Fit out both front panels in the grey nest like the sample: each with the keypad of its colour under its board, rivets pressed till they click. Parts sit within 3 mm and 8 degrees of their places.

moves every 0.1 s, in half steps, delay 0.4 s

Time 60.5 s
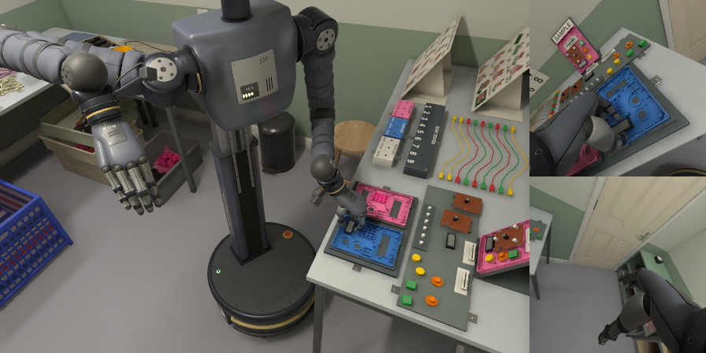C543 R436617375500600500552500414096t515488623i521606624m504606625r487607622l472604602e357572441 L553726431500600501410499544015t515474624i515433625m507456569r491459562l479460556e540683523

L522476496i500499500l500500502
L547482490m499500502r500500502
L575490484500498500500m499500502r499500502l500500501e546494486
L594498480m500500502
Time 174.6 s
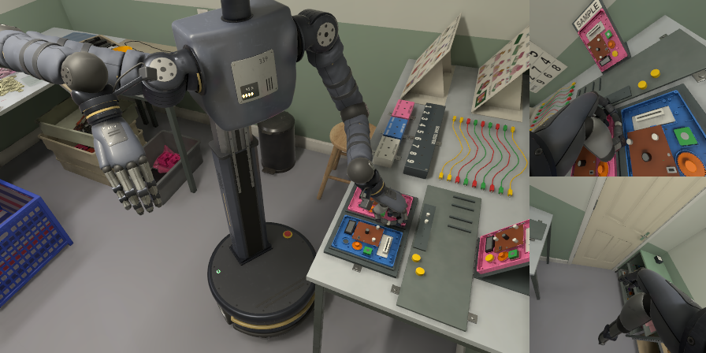C543 R436617375500600500552500414096t515488623i521606624m504606625r487607622l472604602e357572441 L576721429500600500401500514000t518465606i519445608m507455563r490458557l478459551e560679512

L490514501
hold
hold
hold
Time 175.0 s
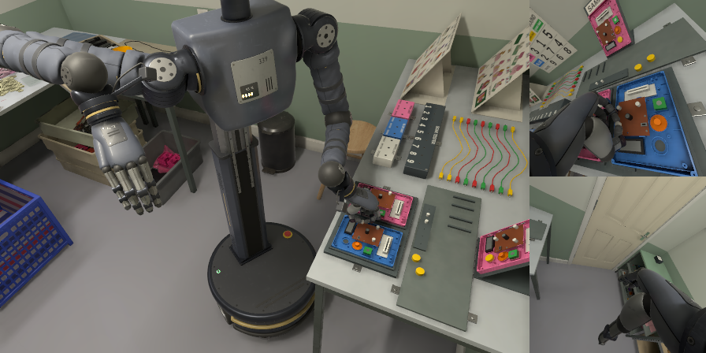C543 R436617375500600500552500414096t515488623i521606624m504606625r487607622l472604602e357572441 L561723431500600500400500502000t518465606i519445608m507455563r490458556l478458551e551682511

L500500500
hold
hold
L500508500
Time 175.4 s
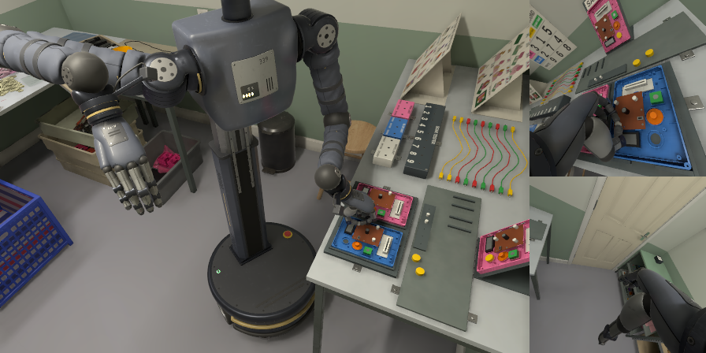C543 R436617375500600500552500414096t515488623i521606624m504606625r487607622l472604602e357572441 L560725432500600501400500502000t518465606i519445608m507455563r490458556l478458551e551682511

L500516500
L498516501498500499500
L500514500
L500510500
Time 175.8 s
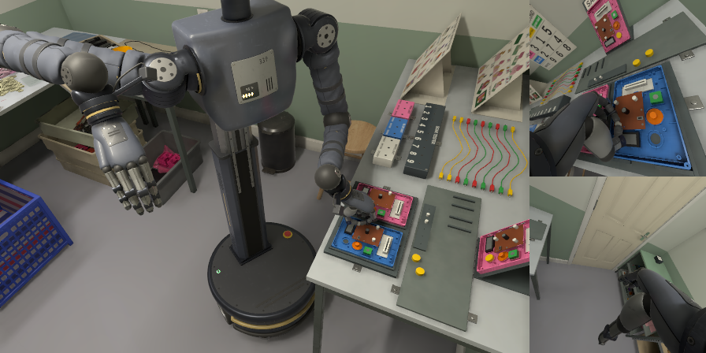C543 R436617375500600500552500414096t515488623i521606624m504606625r487607622l472604602e357572441 L560725432500600501400500502000t518465606i519445608m507455563r490458556l478458551e551682511

hold
hold
Lt501496498i501505497
Lt500499499i500502499
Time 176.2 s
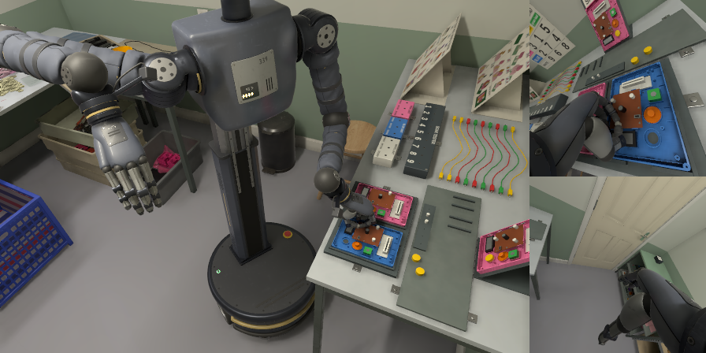C543 R436617375500600500552500414096t515488623i521606624m504606625r487607622l472604602e357572441 L560728432500600500400500502000t517465606i519445608m507455563r490458556l478458551e551682512

Lt500501500i500499500
Lt500502500i500498500
Lt500504500i500497500
Lt500504500i500496500
Lt500505500i499493500m500501505r500500503l500500503
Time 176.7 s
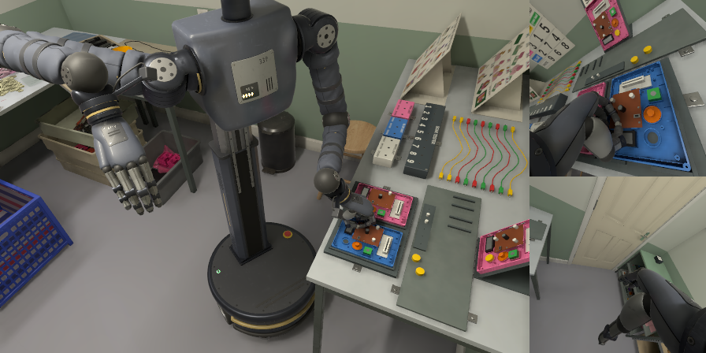C543 R436617375500600500552500414096t515488623i521606624m504606625r487607622l472604602e357572441 L560729432500600500400500502000t518465606i519445608m507455563r490458556l478458551e550682512

Lt500501500m500502507r500501504l500501503
Lm500502508r500500505l501502506
Li499499500m500500506r500500504
L500498500m499499504r500500503l500500503
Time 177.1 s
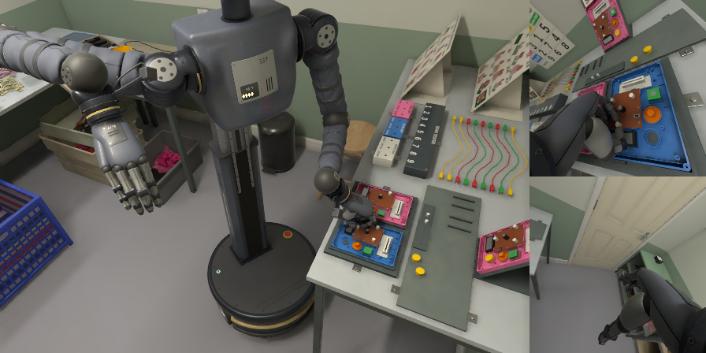C543 R436617375500600500552500414096t515488623i521606624m504606625r487607622l472604602e357572441 L560729431500600500400500502008t517471606i519439608m507456564r490458557l478459552e550682512

L500490500r500500502l500500502
L502478501m500500502r500500502
L513468502500504500500m500500501
L530466504500508500500r500501501l501500501
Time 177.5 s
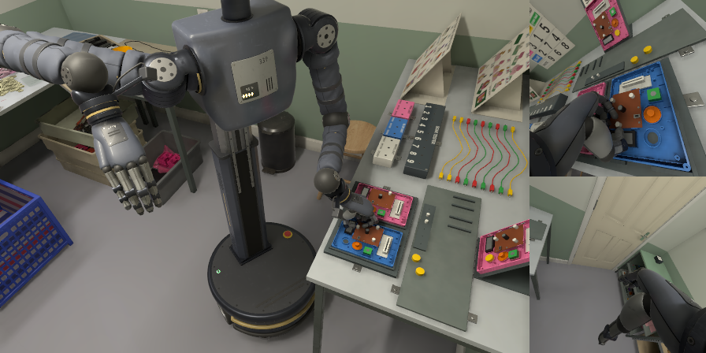C543 R436617375500600500552500414096t515488623i521606624m504606625r487607622l472604602e357572441 L560729431500600500400500502009t518470606i518436608m507457572r490458562l479460557e550682512

L560476505500514500500r500501501
L586488508500520500500e567474528
L600496508500524500500r500501501e575466534
L603500509500524500500e572462537
